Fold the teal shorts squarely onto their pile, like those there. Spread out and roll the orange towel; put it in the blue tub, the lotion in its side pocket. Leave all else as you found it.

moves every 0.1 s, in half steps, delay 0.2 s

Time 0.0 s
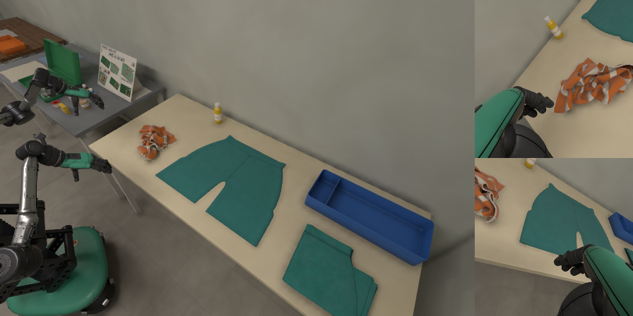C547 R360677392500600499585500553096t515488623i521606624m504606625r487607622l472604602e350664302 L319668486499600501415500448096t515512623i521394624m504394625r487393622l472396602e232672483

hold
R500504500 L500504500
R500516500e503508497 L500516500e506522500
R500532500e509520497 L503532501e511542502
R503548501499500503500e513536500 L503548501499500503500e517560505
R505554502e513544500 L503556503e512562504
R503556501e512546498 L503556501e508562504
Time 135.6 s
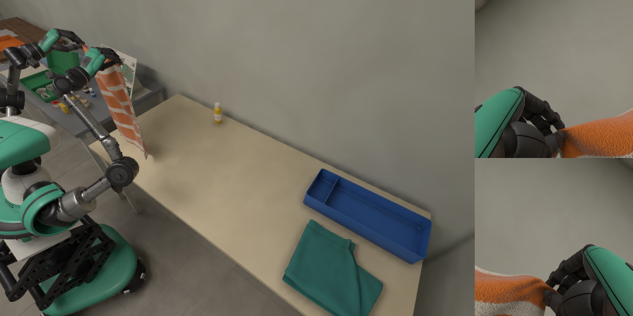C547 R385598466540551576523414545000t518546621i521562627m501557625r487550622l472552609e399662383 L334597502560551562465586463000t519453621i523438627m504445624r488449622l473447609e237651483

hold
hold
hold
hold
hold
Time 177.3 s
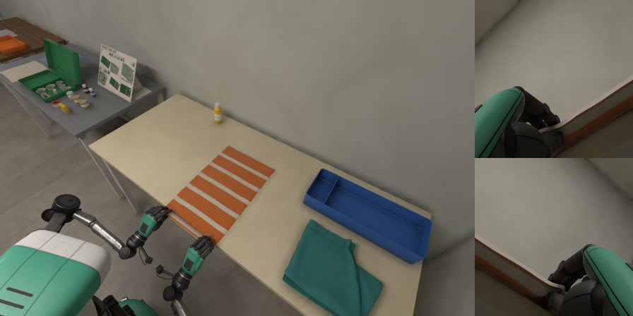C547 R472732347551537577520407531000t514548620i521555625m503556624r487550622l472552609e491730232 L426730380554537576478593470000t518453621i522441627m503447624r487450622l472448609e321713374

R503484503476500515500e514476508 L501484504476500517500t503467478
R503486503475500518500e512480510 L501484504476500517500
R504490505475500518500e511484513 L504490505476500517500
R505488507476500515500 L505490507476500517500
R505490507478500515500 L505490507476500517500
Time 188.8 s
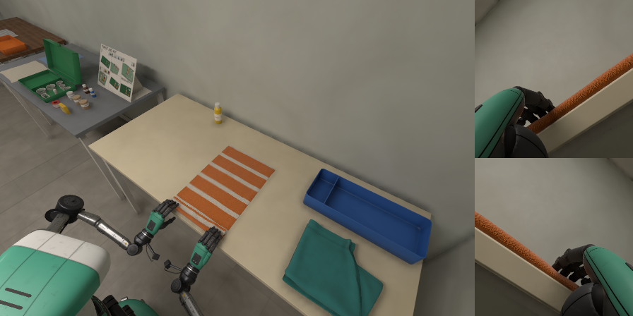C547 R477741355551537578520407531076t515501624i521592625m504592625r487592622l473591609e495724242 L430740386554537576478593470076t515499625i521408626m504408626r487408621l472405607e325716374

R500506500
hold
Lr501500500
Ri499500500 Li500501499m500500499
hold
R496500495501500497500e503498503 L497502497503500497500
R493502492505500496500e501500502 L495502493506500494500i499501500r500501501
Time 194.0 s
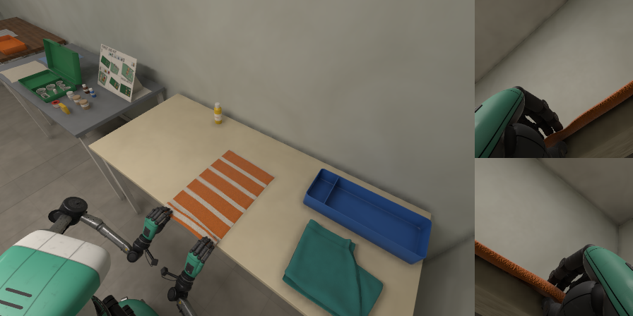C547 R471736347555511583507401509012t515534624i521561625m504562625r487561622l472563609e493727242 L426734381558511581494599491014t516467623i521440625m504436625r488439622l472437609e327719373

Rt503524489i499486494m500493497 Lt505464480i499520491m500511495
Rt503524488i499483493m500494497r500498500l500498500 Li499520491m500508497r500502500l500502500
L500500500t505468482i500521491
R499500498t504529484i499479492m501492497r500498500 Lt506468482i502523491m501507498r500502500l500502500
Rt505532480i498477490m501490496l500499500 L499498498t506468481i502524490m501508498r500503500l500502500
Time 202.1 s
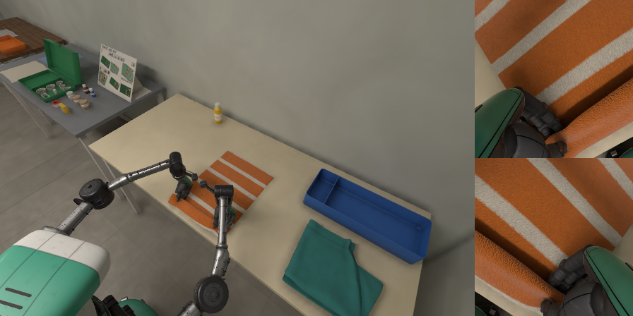C547 R483729363465578448543563565014t515531624i520561625m504561625r488561622l472563609e485693290 L437727396463578449455437437013t515467625i521440625m504439625r487440622l472439609e366689376

R497496497t500498500i501504500m500505500r500504500l500505500 L499496496t501503500i500495500m500496500r500495500l501495500
R497494499503500497500r500503500 L499494498504500499500m500497500l500497500
R502494506505500496500 L501494504506500498500t500502500i500497500m500497500r500496500l500496500
R509494512507500495500t500499500i500502500m500502500r500502500l500502500 L506494511507500495500t500502500i500498501m500498500
R511494513507500495500t500499500l500501500 L509496514506502494500m500498500
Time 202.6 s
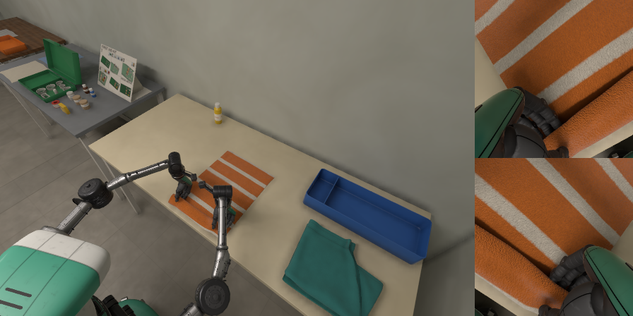C547 R483728363467580449544560566023t515528624i521566625m504566625r488566622l472568609e485693289 L437726396465579451454439435022t515472624i521435625m504435625r487434622l473432609e365689376

R509494514509500495500t500498500r500502500l500501500 L512494515509502495500t500502500i500498500m500498500r500499500l500499500
R509496514509500495500r500501500 L512494515509500495500l500499500e502488499
R512496515509500495500i500501500m500501500r500501500l500501500 L511494513509498495500m500499500r500498500l500498500
R512496515509500495500t500499500l500501500 L510494516508500493500t500501500
R510494516509500495500t500499500i500501500m500501500r500501500l500502500 L510496516508500493500t500501500i500499500m500499500
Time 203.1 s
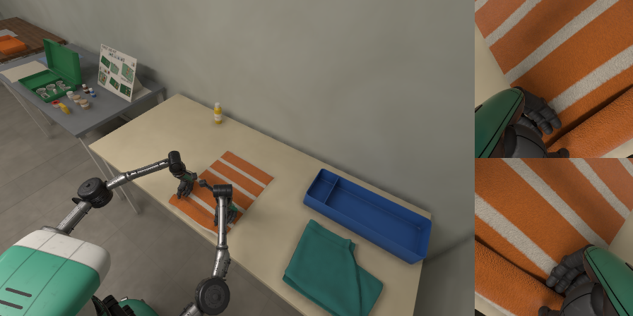C547 R486727367470584455547554570026t515526624i521567625m504568625r488568622l472570609e485693289 L440725400468584456451446431027t515474624i521432625m504432625r487432622l473430609e365687376

R509494514508500493500t500499500l500501500 L510494516508500493500t500501500
R509494514507500495500 L509494512507500495500
R505496507505500496500 L505496509
L503500503502500499500
R500500500
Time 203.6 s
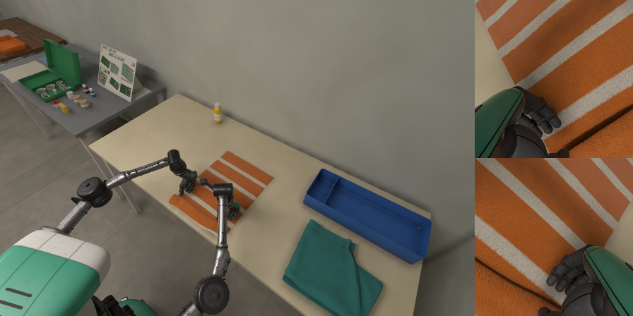C547 R488726371474588460549547574028t515525624i521568625m504569625r488569622l472571609e485692290 L443725404472588461449452429029t515475624i521431625m504431625r487431622l473429609e365686376

hold
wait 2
L499498498
L499498496
hold
hold
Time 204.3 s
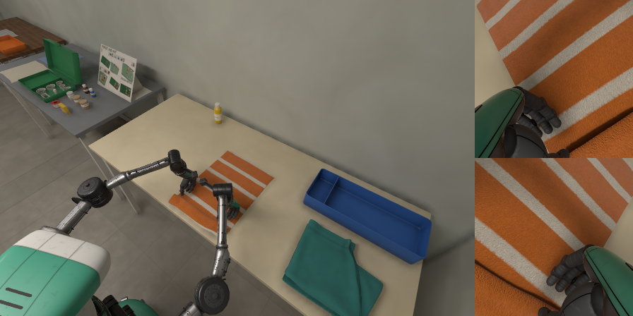C547 R488726371475588461549547574028t515525624i521568625m504569625r488569622l472571609e485692289 L443725404472588462448453429029t515475624i521431625m504431625r487431622l473429609e365686376

hold
R497488497509498495500t500497500i500503500m500503500r500503500l500503500 L499488496508502493500t500503500i500497500m500497500r500497500l500497500
R492476495517496489500e528498466 L497476491516504486500
R488470490521496488500t500494500i500506500m500506500r500505500l500505500 L495470485522506484500t500506500i500495500m500495500r500495500l500494500
R488470490521496488500t500497500i500503500m500503500r500502500l500502500 L496470484522506484500t500502500i500498500m500498500r500498500l500498500
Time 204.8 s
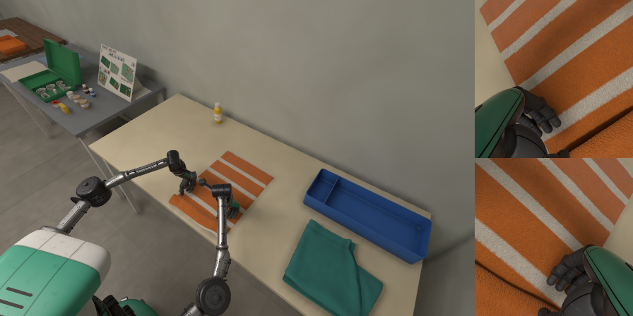C547 R488724371479591466549540577033t515523624i521571625m504571625r488572622l472573609e488692286 L443723403476591467445459427033t515477624i521429625m504429625r487429622l473427609e361686377

R489470493523496487500t500494500i500506500m500506500r500506500l500506500 L497470486520506484500t500506500i500495500m500494500r500494500l500494500
R489474493523496487500t500497500i500502500m500502500r500503500l500503500 L497474486518506485500t500502500i500498500m500498500r500498500l500498500
R485484488521496488500t500494500i500506500m500506500r500506500l500506500 L493484481517508483500t501507500i500494500m500494500r500494500l500494500
R481494482520494491500t500498500i500502500m500502500r500502500l500502500 L489492476517508483500t501502500i500498500m500499500r500498500l500499500e449502506
R478498480520494491500t500494500i500506500m500506500r500506500l501505500 L487498475517506483500t500507500i500494500m500494500r500494500l500494500
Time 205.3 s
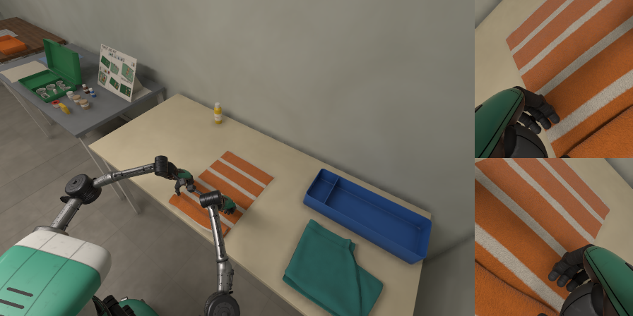C547 R485718369491598484550518585046t515516624i521577625m504577625r488578622l472580609e494693277 L442717400488598486437482425045t515483624i521423625m504423626r487423622l473420610e350687380

R480498480522494490500t500498500i500502500m500502500r500502500l500502500 L489498474517506483500t500502500i500498500m500498500r500498500l500498500
R480500480522494490500t500493500i500507500m500507500r500507500l500507500 L486500473515506482500t500507500i500493500m500493500r500494500l500494500
R480500480522494490500t500498500i500502500m500502500r500502500l500502500 L486500473515506482500t500502500i500498500m500498500r500498500l500499500
R478500480520494491500t500493500i500506500m500506500r500506500l501503500 L487500475515506484500t500506500i500494500m500494500r500494500l500495499
R478500480520494491500t500498500i500502500m500502500r500502500l500501499 L489500474517508483500t500502500i500498500m500498500r500498500l500498499
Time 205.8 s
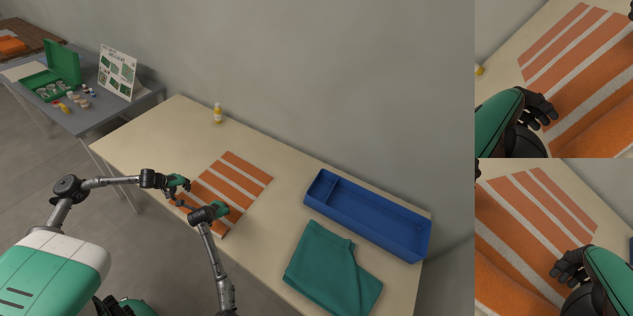C547 R480718365500600504546497589060t515510624i521585625m504585625r487585622l472588609e499697266 L439717394504600502432504427059t515490624i521416625m504416626r487416622l472413610e337689380

R480502480522494490500t500493500i500507500m500507500r500507500l500507498 L487500475517508483500t500507500i500493500m500493500r500493500l500494498
R480502480522494490500t501498500i500502500m500502500r500502500l499505498 L486502473515506484500t500502500i500498500m500498500r501498500l500498500
R478502480522494490500t501493500i500506500m500506500r500506499l499508497e506506459 L486500473515506484500t500507500i500494500m500493500r501493500l500496499
R478500480522494490500t500497500i500502500m500502500r500502499l499504498 L489500474515506484500t500503500i500498500m500497500r500497500
R480500480522494490500t500492500i500507500m500507500r500507500l500507497 L487500475517508483500t500508500i500493500m500493500r500492499l500494497
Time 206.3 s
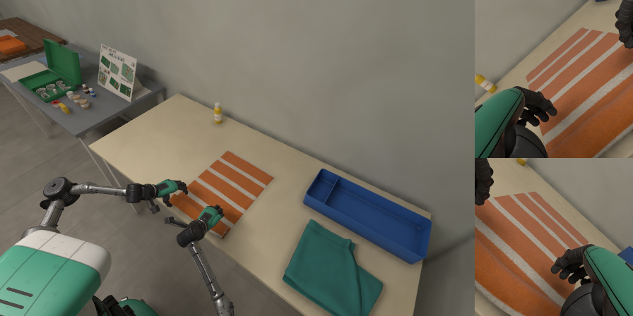C547 R475718361509597523540475588072t515503625i521591625m504591625r487591622l473590609e501701255 L437717388519597516430525433072t515496625i521410626m504410626r488409622l472408608e327692379

R480502480520494491500t500497500i500502500m500503500r500503500l499505498 L486504473517508483500t500503500i500497500m500497500r500497499l500496499
R481502482520494491500t500493500i500507500m500507500r500507500l500507497 L487502475515506482500t500507500i500493500m500493500r500493500l499493497
R481502483520496491500r500505500l499507497 L489502476513506484500t500505500i500494500r500495500
R487502488512498493500l499507497 L493500486509504490500i500496500
R494500494506498498500
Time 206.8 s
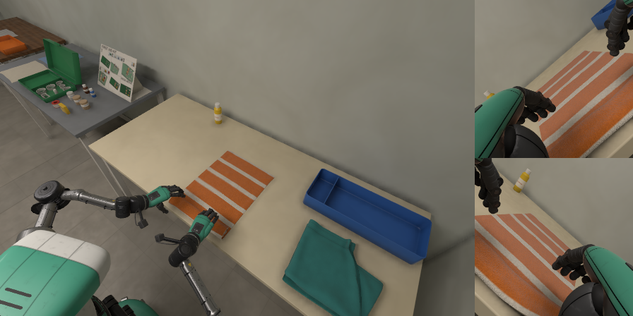C547 R470718357516589542532455583092t515493625i521600625m504600625r487600622l473597606e502704246 L434717383535589528431545443092t515507625i521399626m504400626r488400622l472400605e318695376

L500500500
hold
R500500500 Lt501500500i500499499
Lt518490502i500496498m500496500r500499500
Lt547463495i502478490m500483498r499491498l499498499
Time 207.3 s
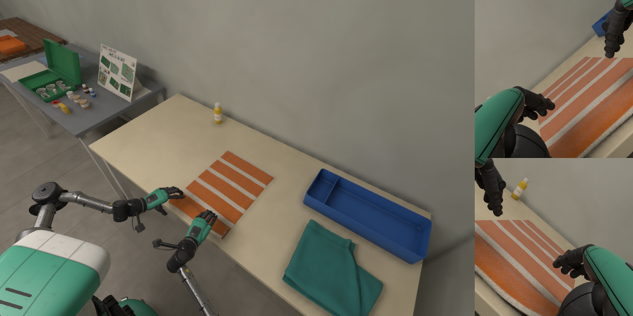C547 R469718356516588544531453583093t515493624i521601625m504601625r487601622l472601604e502704245 L434717382536588530432547444093t515507625i521399626m504399626r488399621l472399604e317695376

Lt557435478i504468482m500466491r498479493l496491495
Lt535418459i505466475m501459482r496469485l492485489
Lt495425455r496472483l490482484
Lt478453471l493486486
Lt484481488i501497496m500492492r499491492l496492491
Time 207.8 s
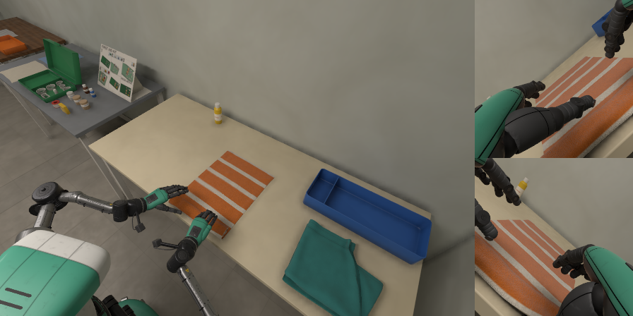C547 R469718356516588544531453583093t515493624i521601625m504601625r487601622l472601604e502704245 L434717382536588530432547444046t575417587i526359600m504354610r484366607l464386595e317695376

Lt491494497r499494494
hold
Rt517510502i500508497m500504500r500501500 Lr500498498
Rt547537495i502522490m501514498r499509498l499502499
Rt557565478i504530483m501533491r498524492l496506496 Lt500499499
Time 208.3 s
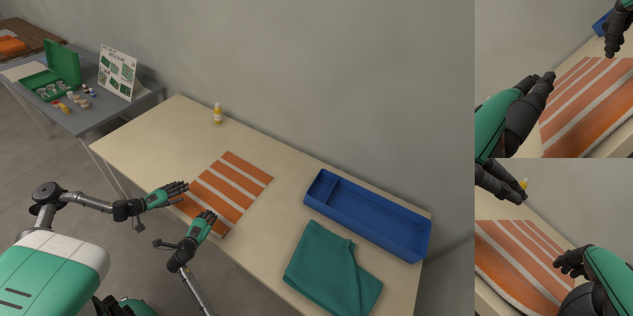C547 R469718356516588544531453583093t519494625i521603625m503602625r487602622l472601604e502704245 L434717382536588530432547444030t556397575i527356597m505347602r482355598l461380589e317695376

Rt535582459i505532476m501543481r497529487l491516487
Rt496575455m500530484r497527484l490518484
Rt479548470m500517487r497519485l492517483
Rt483520487i501503496m500508493r498512489l496508491 Lt501500500
Rt491506497l498504495
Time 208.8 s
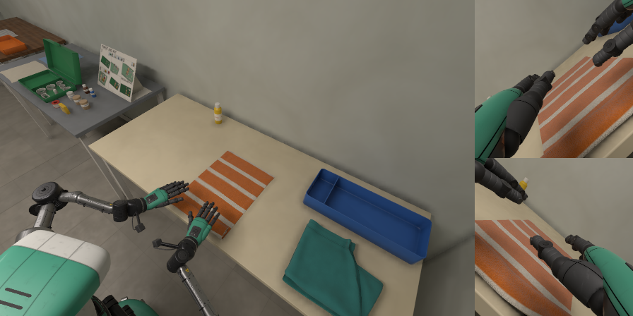C547 R469718356516588544531453583033t565598577i526642598m504649606r483639604l462618591e502704245 L434717382536588530432547444030t556396574i527356597m505347602r482355598l461380589e317695376

R500502500 L499502498t499500500
R499520496t498501500m500500499r500502498 L496520495t497499500
R495540493m500501498 L492540490t496499500
R493550492m500500499l500502497 L491550488t499500500e488514496
R493548492 L491550486l499497497e492512496
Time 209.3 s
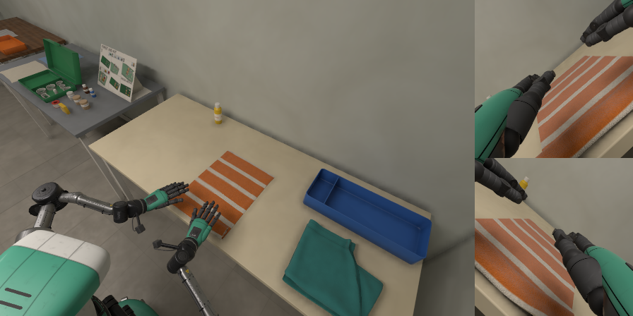C547 R469722355516588544531453583030t556604574i527643597m504654601r482646597l460621588e501706244 L433721381536588530432547444029t554395574i527356596m505347602r482355598l461380589e316697376

R495550491m500499501 L491550488
R495550491e497514491 L491550488
R494550494e495512493 L491550488l500498497
R495546493497500499500 L491548488l500499498
R496538495 L495538491l500500499
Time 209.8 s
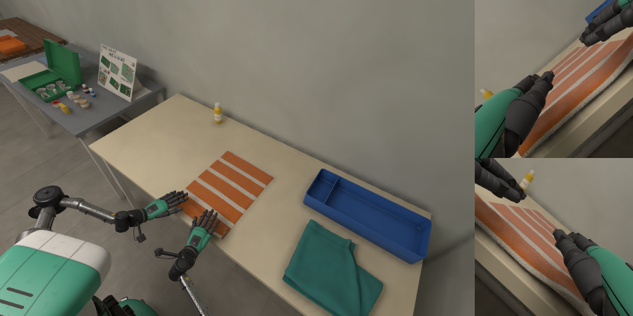C547 R467735354516588544531453583029t556604574i527643597m504653602r482646597l461620589e501710241 L431734378536588530432547444030t555396574i527356596m505347602r482355598l460377585e314701374

R499526496500500500500 L499526496l500501501
R499520498 L500518500
R500518500 L500516500
R500518500 L499518498
R500516500 L499516498
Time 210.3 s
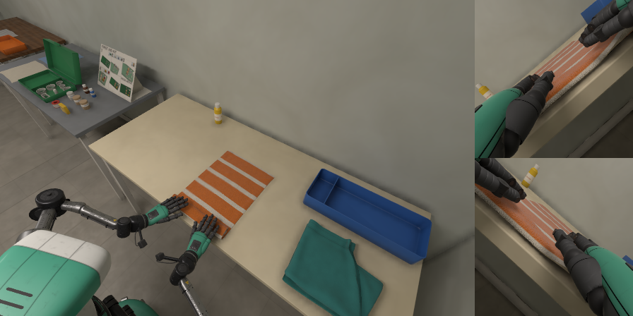C547 R467742353516588544531453583029t556604574i527643597m504653602r482646597l461620589e500713240 L431741377536588530432547444030t555396574i527356596m505347602r482355598l460377585e314704374

R500510500 L500510500
hold
hold
hold
R503498503 L504498505
R507498508 L508498510
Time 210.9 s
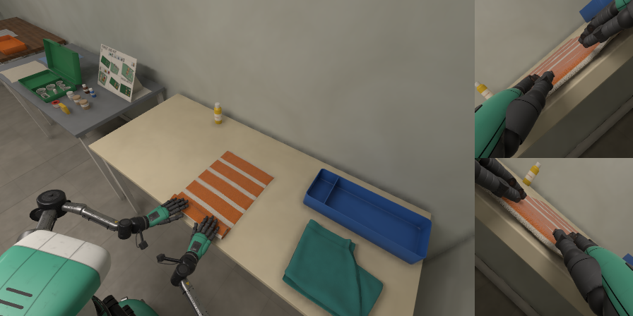C547 R467745353516588544531453583029t556604574i527643597m504653602r482646597l461620589e499714240 L431743377536588530432547444030t555396574i527356596m505347602r482355598l460378585e314705374

R509498514 L510500516
R510500516 L512500517
R512498517 L514500520
R513498519 L516498522
R514498520 L517498524502500499500e515494505
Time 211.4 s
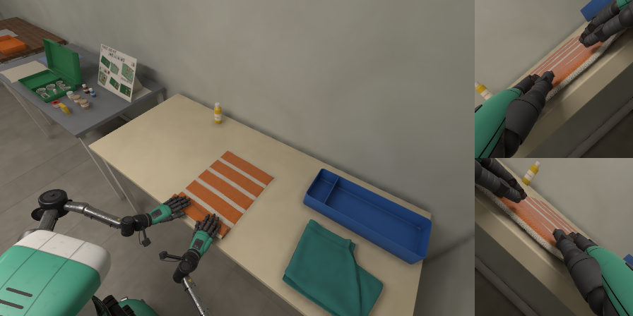C547 R469745356516589543531454583029t556604574i527643597m504653602r482646597l461620589e499714241 L433744381536588530432547444030t555396574i527356596m505347602r482355598l460378585e316706374

R514500520 L517498524
R515500518 L515500524
R515500518 L515500522
R512498517 L514498520
R510500516502502499500 L513498519
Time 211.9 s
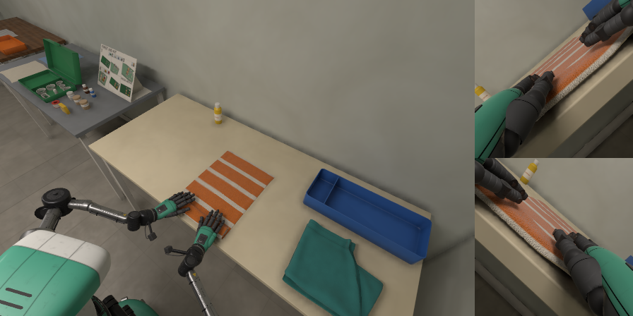C547 R473745361516589544531454583029t556604574i527643597m504653602r482646597l461620589e499715244 L438744387536588530432547444030t555396574i527356596m505347602r482355598l460378585e319705375

R509500514e502496510 L512498517
R509500512 L509500514
L505500509
hold
hold
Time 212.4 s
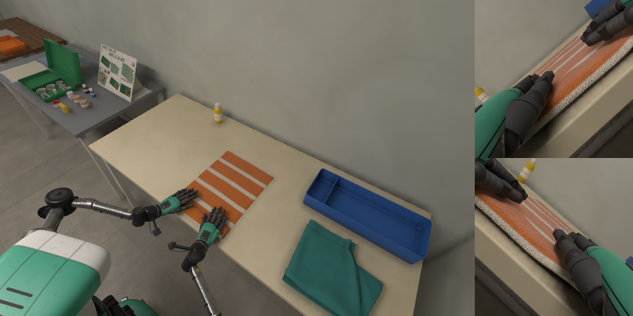C547 R475745365517588544531453582029t556604574i527643597m504653602r482646597l461620589e499714247 L440744391536588530432547444030t555396574i527356596m505347602r482355598l460378585e322705376

L499498498
hold
R503502501502500499500 L503504501501500497500
R504506505504500499500 L503508503503500497500
R505510507506500498500 L504510505502500495500
R502510506506498498500 L504508505502500495500
R502508506506498498500 L504508505504500494500
